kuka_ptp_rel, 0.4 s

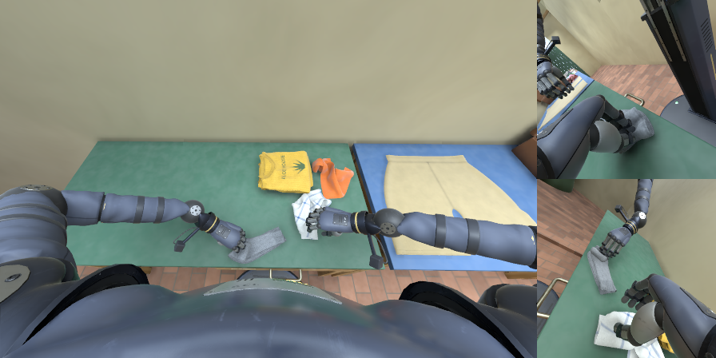R joints 53 71 -104 124 83 -13 -41, 300 -156 912, 5 20 -98, 22 95 21, 35, tips 15 22 125, 21 71 125, 4 71 125, -13 73 122, -28 74 109. L joints 52 53 -110 106 115 -32 -95, 247 130 827, -8 -18 -98, 39 90 -20, 0, tips 15 -38 126, 22 -53 126, 4 -52 127, -13 -47 122, -28 -49 109. Torso joints 832. Base. Head 3 58. Camera 119 4 1529, 53 3 -85, 5 -100 0

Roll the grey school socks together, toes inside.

R: PTP_REL {A1 -0.20, A2 -0.16, A3 0.03, A4 -0.02, A5 -0.99, A6 0.09, A7 0.86}
R: GRIP(34.9)
L: PTP_REL {A1 10.22, A2 -3.31, A3 -9.73, A4 10.52, A5 -37.92, A6 3.86, A7 47.16}
L: GRIP(0.5)
L: SET_thumb({thumb_x -0.1, thumb_y -0.8, thumb_z -1.1})
L: SET_index({index_x -0.3, index_y 0.7, index_z -0.9})
SET_torso({t1 1.2})
